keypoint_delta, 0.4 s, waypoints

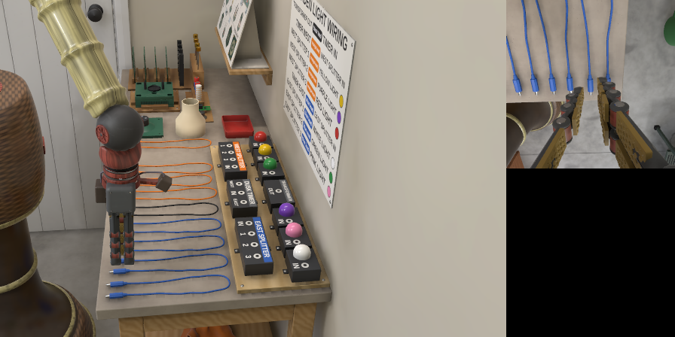R -228 739 899, -5 100 -1, 17 0 -99, 19. Base. Camera 831, 2 51 86, 100 -5 0

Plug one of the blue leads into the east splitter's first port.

R498574500501501500501501500 B500500500
